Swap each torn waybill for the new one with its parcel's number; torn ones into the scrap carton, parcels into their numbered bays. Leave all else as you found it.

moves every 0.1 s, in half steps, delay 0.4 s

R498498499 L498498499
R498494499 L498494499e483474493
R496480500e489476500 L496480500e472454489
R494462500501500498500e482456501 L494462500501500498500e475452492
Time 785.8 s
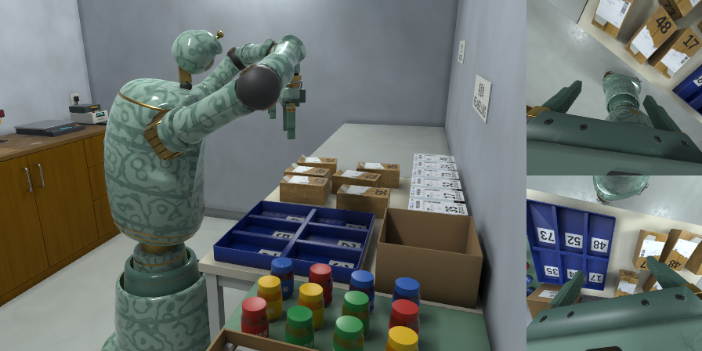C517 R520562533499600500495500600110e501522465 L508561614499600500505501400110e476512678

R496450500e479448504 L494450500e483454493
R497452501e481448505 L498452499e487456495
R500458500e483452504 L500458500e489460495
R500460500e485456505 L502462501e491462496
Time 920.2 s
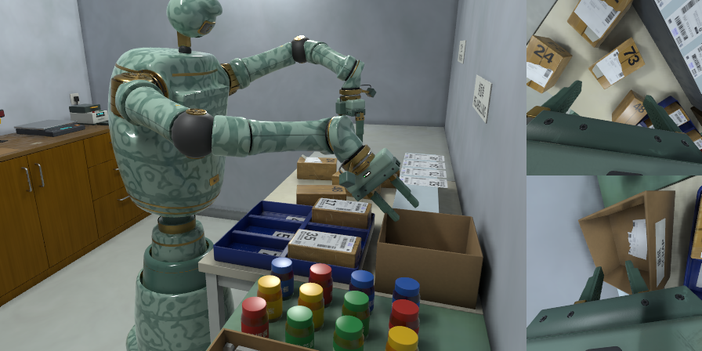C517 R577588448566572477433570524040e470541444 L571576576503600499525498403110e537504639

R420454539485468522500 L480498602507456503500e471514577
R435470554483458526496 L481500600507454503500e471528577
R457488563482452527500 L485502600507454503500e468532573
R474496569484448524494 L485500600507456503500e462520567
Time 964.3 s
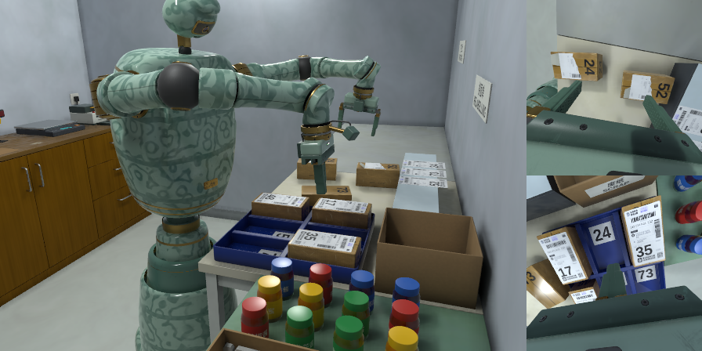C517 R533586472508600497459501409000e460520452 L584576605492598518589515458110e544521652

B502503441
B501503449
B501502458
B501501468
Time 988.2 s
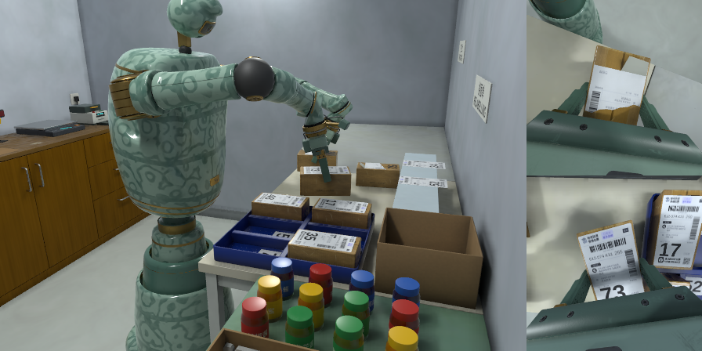C517 R548594538524597498491500400082e497518480 L549605626461591509524500597081e521537671

R431500425497512501500
R430500422499512502500
R430500422499512502500
R428502421499512502500
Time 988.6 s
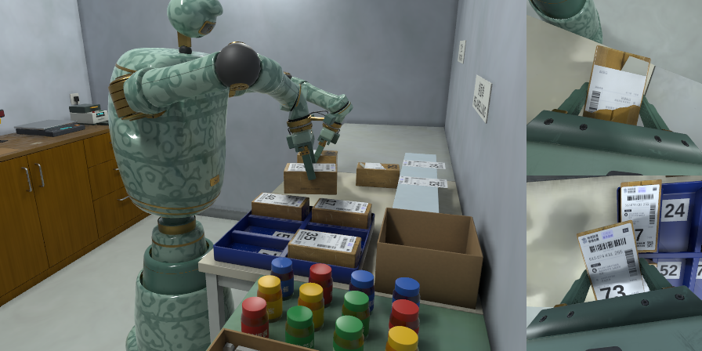C517 R535590523524597497483501401082e489511465 L549605626461591509524500597081e521537671

R431500425500512500500e423494439
R434500428500512500500
R441500437499510502500
R459500457497506501500
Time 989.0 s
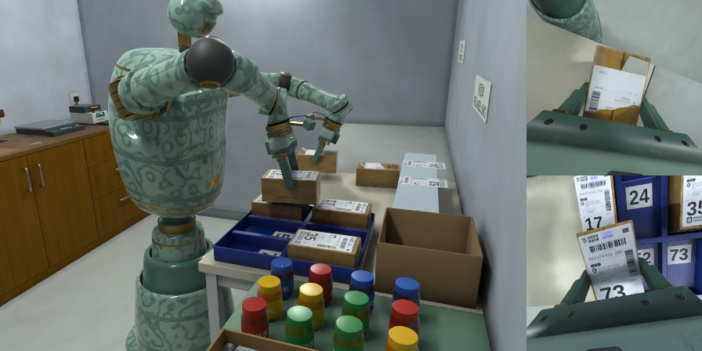C517 R520590507524597494475500403082e476509450 L549605626460591509524500597081e521537671

R479500478
R492500493499502502500
hold
hold
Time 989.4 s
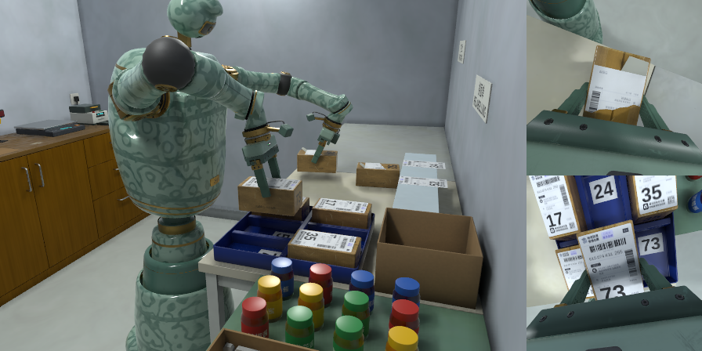C517 R506590491523597493467501406082e459509437 L549605626461591509524500597081e521537671

hold
R483498456 L496498457500498500500
R468500414 L492498413500496500500
R462514402 L490496392500496500500
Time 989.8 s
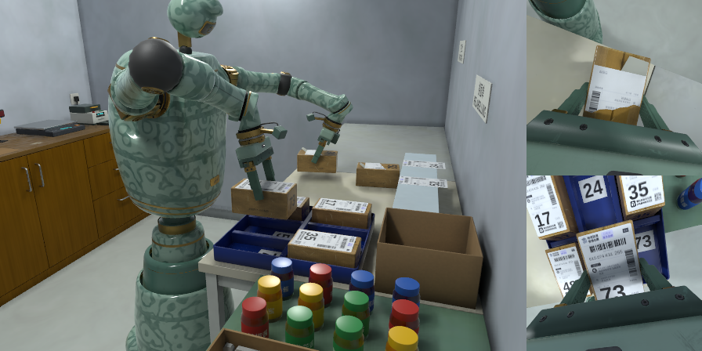C517 R503590489522597491465500406082e456509435 L549605626461591509524500597081e521537671

R468530418e402556469 L491498395500496500500
R484552455 L493500400498494499500
R495570485 L493500400498494499500
R499574497 L491500399498494499500
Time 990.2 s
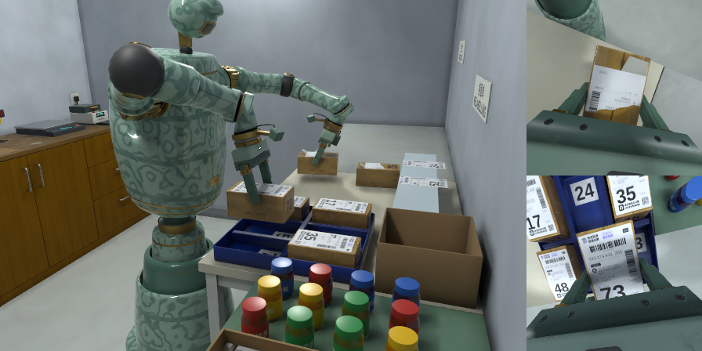C517 R500590479522597492465500406082e445513430 L548605617460591509522500597081e525538667

R498566499501500498500 L491500399
R499542502 L491502399500496500500e529502419
R499518502500500500510e503512499 L491504399500494500500
R499504502500500500500 L491506399498494499500
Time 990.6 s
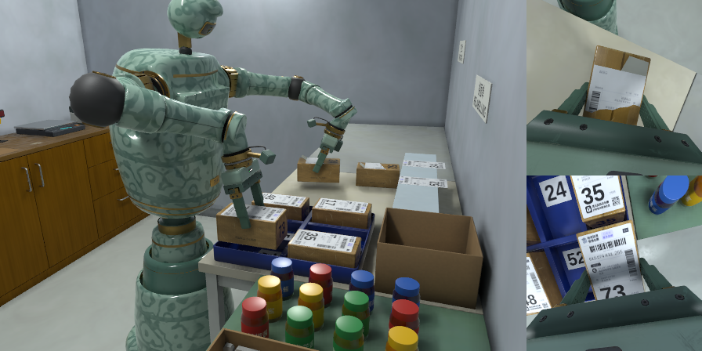C517 R496601468522597491465500406082e434523426 L546605594460591508519500598081e534540653

L491508399498494499500
L491508399
R499494502 L490508403499496497500
R502464501 L492516419499494497500
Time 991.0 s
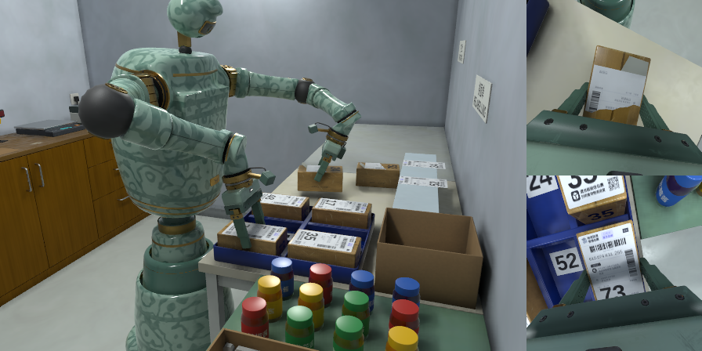C517 R496611468522597491465500406092e436528426 L544606572459591507515500599081e541542635

R507432505501502498500 L496524440
R513426527505514498500 L498520469
R518436551510526496500 L499512491
R525450573513536494500
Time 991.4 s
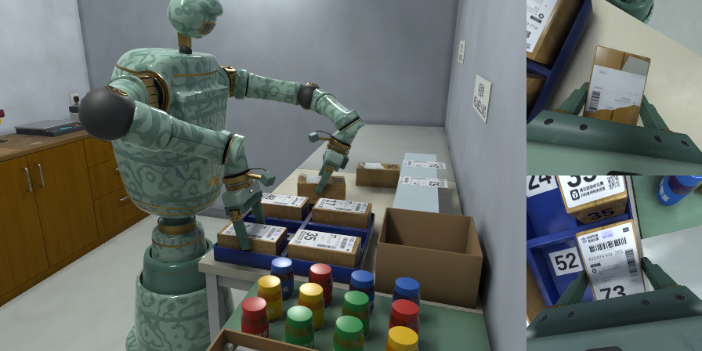C517 R496611468522597492465500406092e436528426 L542608550459591505512500599081e543545615

R528464589516544492493
R530474596518548492500
R529478598519550490490 L501500503500500500500
R529486598519550490500
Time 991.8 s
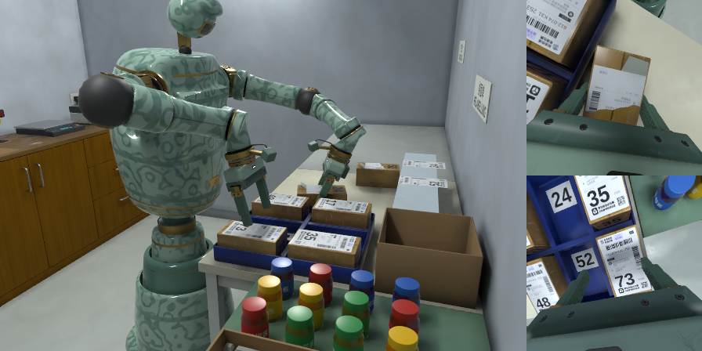C517 R499597473524597493456505410092e438522427 L541612541460591504510500600081e541548607

R531494599519550490488
R531498599519550490500
R531498599522550489488
R531498599522550489500
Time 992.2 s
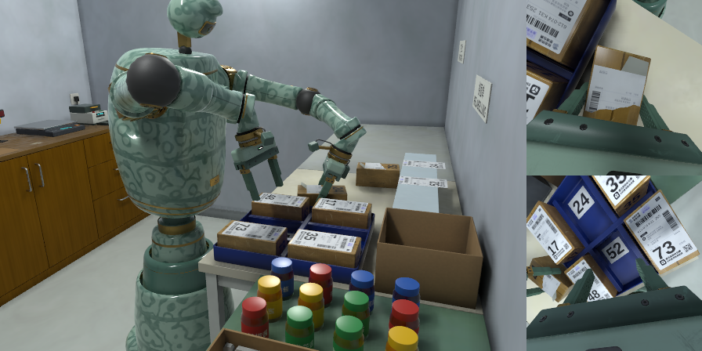C517 R506590494528596496428518433075e458515435 L541612541460591504510500600081e541548607

R532500597519550490487
R532506597517546490500
R531512594515538489486
R527520587510524491500
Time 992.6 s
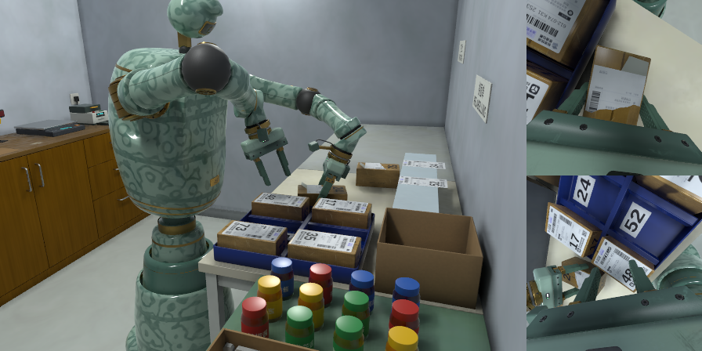C517 R513589516534594497411531467051e479511451 L541612541460591504510500600081e541548607

R524528574505512493500
R517522548502504494500
R510510523
R504502506
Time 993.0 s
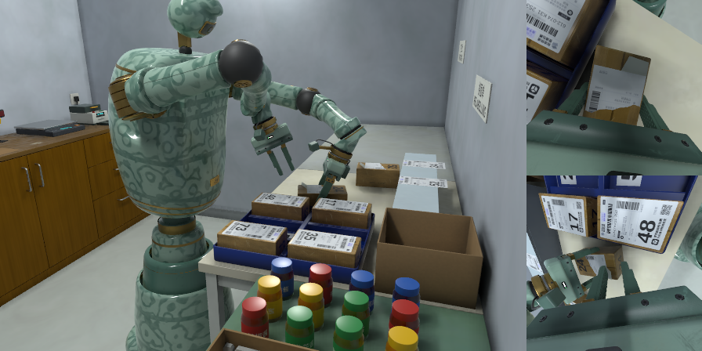C517 R519591537540591496409540503024e493511473 L541612541460591504510500600081e541548607

hold
hold
hold
hold
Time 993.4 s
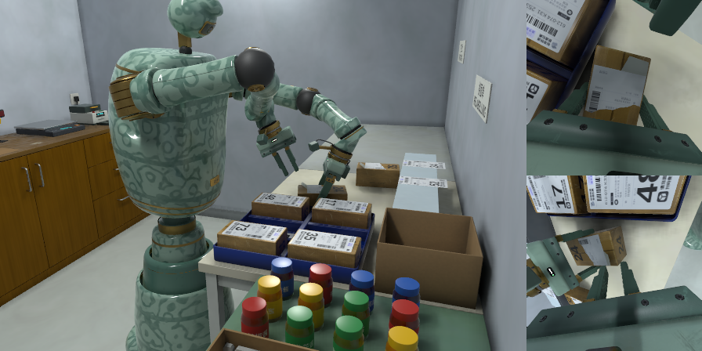C517 R523595549543590495410543509024e498514485 L541612542460591504510500600081e541548607

R499500497
hold
hold
hold
R515516500500500496500
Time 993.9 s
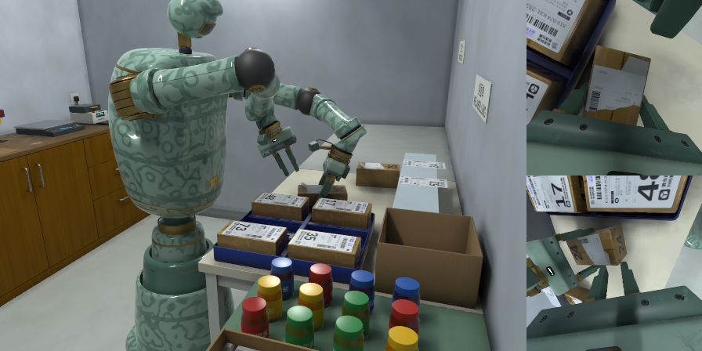C517 R523595549543590495410544508024e498514485 L541612541460591504510500600081e541548607

R529532499501500492500
R534538496499500491500
R534534496499498491500
R529522499
R522508498
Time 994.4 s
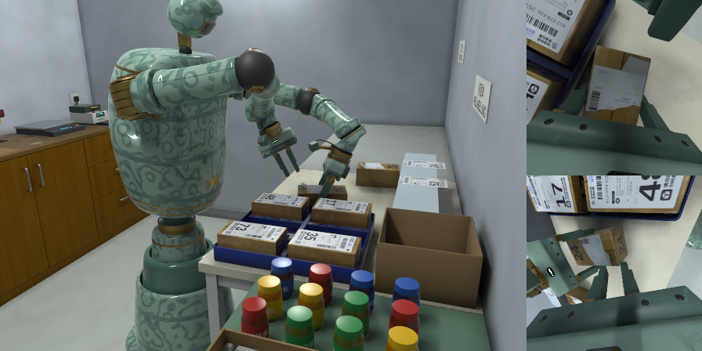C517 R525597548545589495411545508024e498516485 L541612541460591504510500600081e541548607

R516500498
R519498497499500497493
R520486498 L494500500
R519476497500500496476
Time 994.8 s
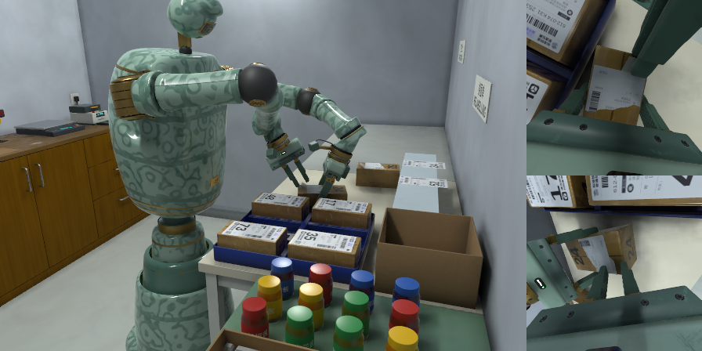C517 R532604548549587496413549507024e499523486 L541612542460592504510500600081e541548607

R500486500
R493494501
R491496501
R496496500503500497500
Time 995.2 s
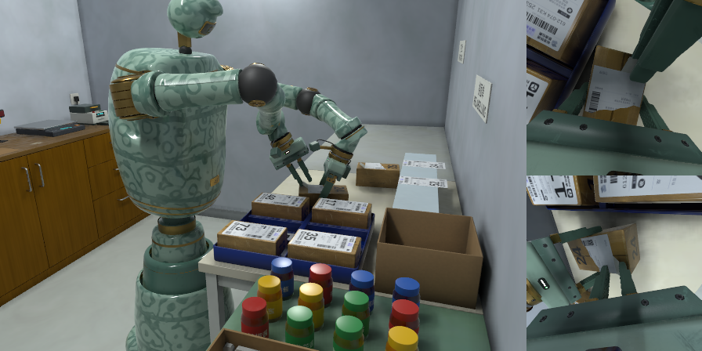C517 R535603548549587495413549507018e499522485 L542612541460592504510500600081e541547607

R496492498514500497500 L502506501
R495490496528500496500 L500506500
R496490494535500495500
R496488494535500495500
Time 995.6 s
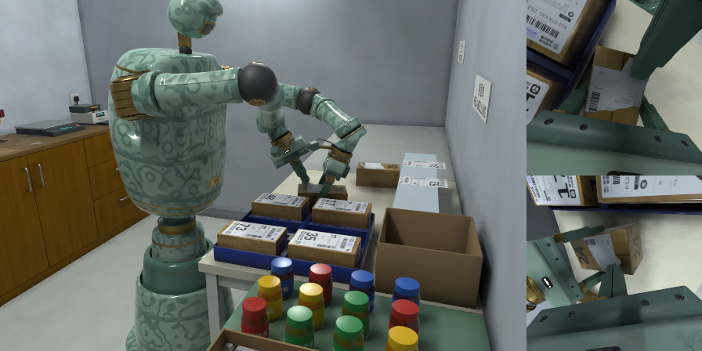C517 R534602547549587496413549508000e499522485 L541612541459591504510500600081e541547607

R496488494535500495500
R497488492535500495500
R497488492536500495500
R499488493536502495500
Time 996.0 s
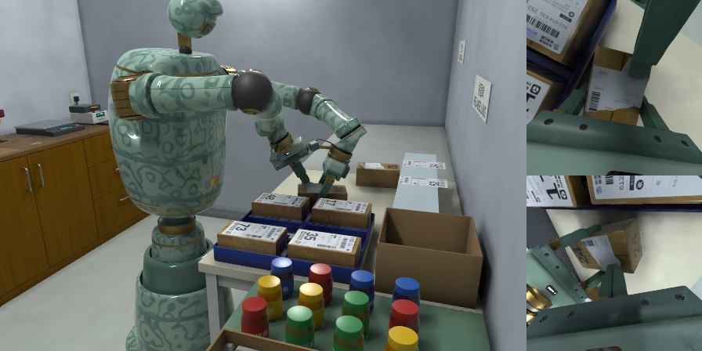C517 R534602547551586511414549516000e496527474 L541612541459591504509500600081e541547607

R497490492535502495500
R497490490535502495500
R497490490535500495500
R498488488532500496500 L501508507
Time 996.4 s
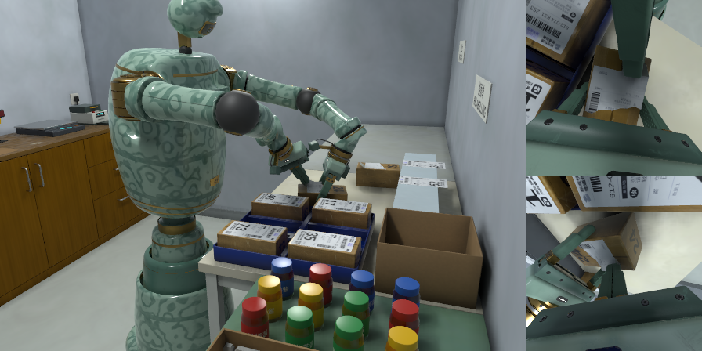C517 R534602545552578533415544529000e488536460 L541612541459591504509500600081e541547607

R497482486519502497500
R497478490
R497474490
R498476495
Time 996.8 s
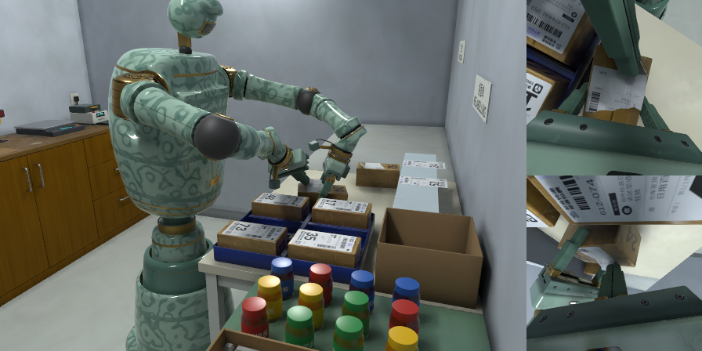C517 R533602544554565553416537540000e478546450 L541612541459591503508500600082e541547607

R500484496e502478496
R501492498
R498496499
hold
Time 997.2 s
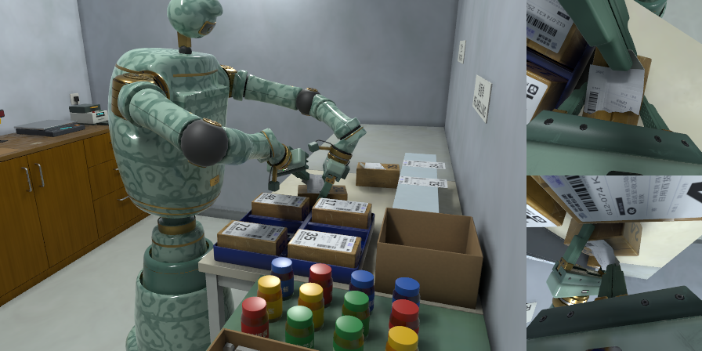C517 R533597542556560558417535543000e474546446 L541612541460592504510500600081e541548607

hold
hold
L500502500500500500517
hold
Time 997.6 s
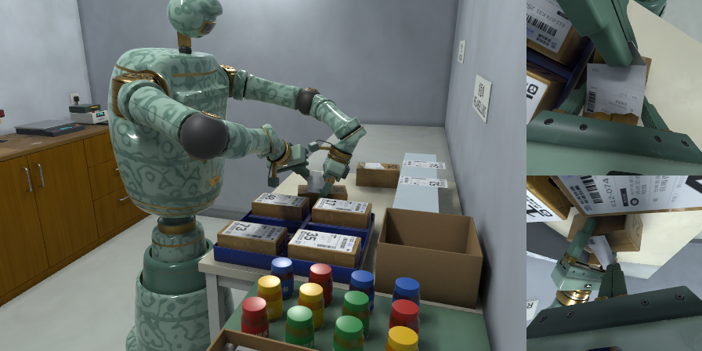C517 R533595541556560557417535544000e474543445 L541612542460591504510500600081e541548607

hold
hold
hold
hold
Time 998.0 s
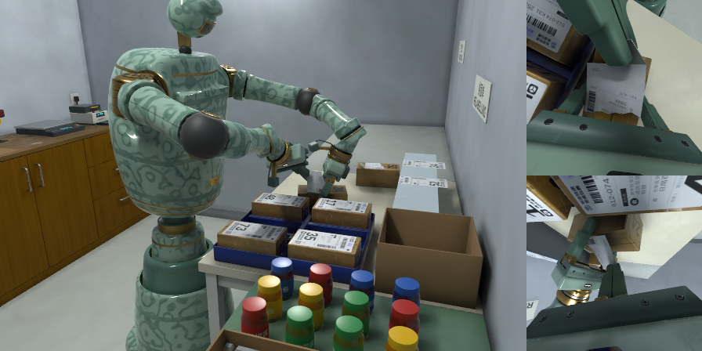C517 R533595541556560557417535544000e474543445 L541612542460591504510500600081e541548607

L498498499
hold
hold
hold
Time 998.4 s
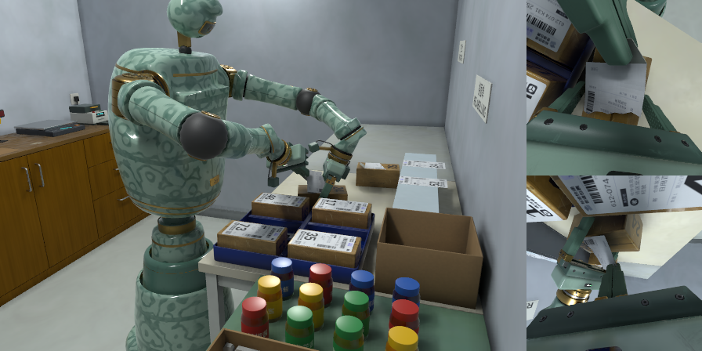C517 R533595541556560557417535544000e474543445 L541613542460591504510500600098e541548607

R494490487487502499500 L506480500
R484472459462504498500 L518448499499500497500
R487462430447508498500 L526424500500494494500
R499462407447510498500 L528420505505484493500
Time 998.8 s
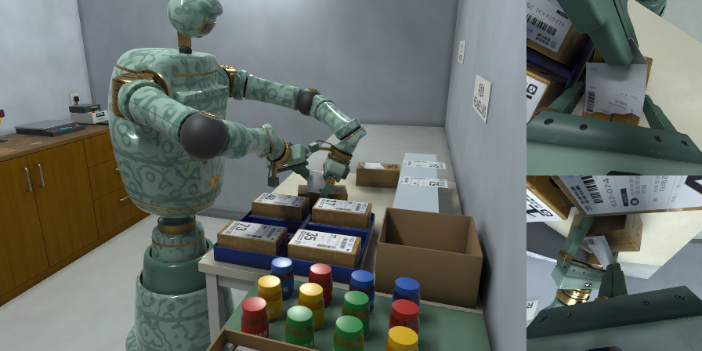C517 R533595541556560557417535544000e474543445 L541613541460591504510500600098e541548607

R514468396455512499500 L528430511507468492500e510440519
R528476393468512500500 L525448519511450489500
R535480393476512501500 L521462524515440489503
R537480392478514500500e466466482 L517472526515436489500
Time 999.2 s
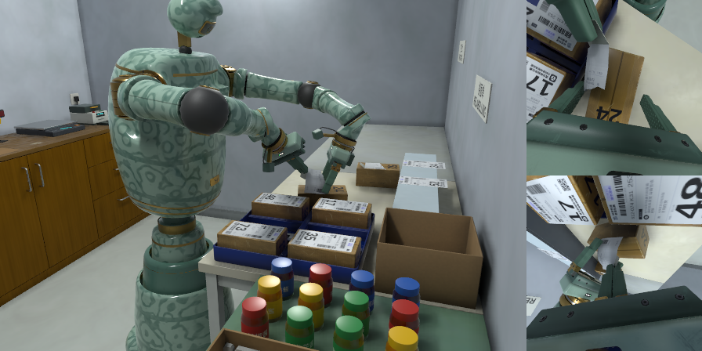C517 R531588530559572536419548535000e475531445 L546601541462593503506500600098e542542608

R537480392478514500500e469466485 L515478528515434489500
R537482394480512501500 L515480528515434489500
R537482394480512501500 L515480528515434489500
R537480392479512498500 L515480528515434489500
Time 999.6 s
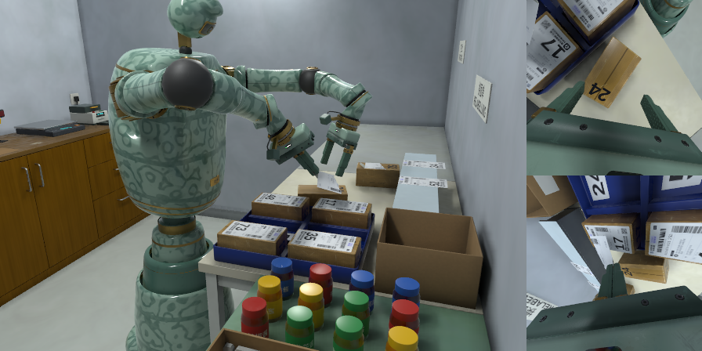C517 R538583506561578514422555530000e469518441 L551590546470595499468491594101e544530614

R538482395479512498500 L517480528515434491503
R542486401481512499500 L515482528514434493500
R549496410484510498500 L515484528511434494500e491460516
R558510422487508495500 L515484526509434493500
